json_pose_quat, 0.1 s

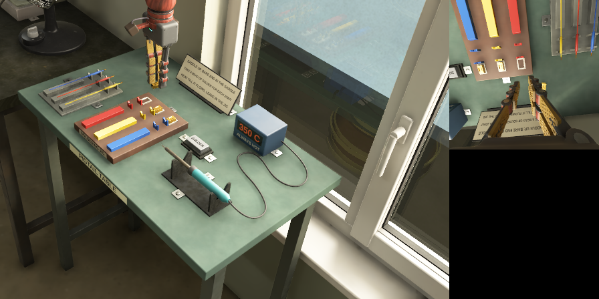R 681 358 75, 0 -1 -100, -26 97 -1, 21. Base. Camera 286 -793 882, 36 67 -65, 91 -39 10
{"arm": {"position": [0.681, 0.358, 0.075], "rotation": [0.001, -0.131, 0.991, -0.003], "gripper": 0.021}, "base": [0.000, 0.000, 0.000]}

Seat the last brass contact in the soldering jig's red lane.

{"arm": {"position": [0.694, 0.405, 0.072], "rotation": [0.001, -0.100, 0.995, 0.002], "gripper": 0.030}}
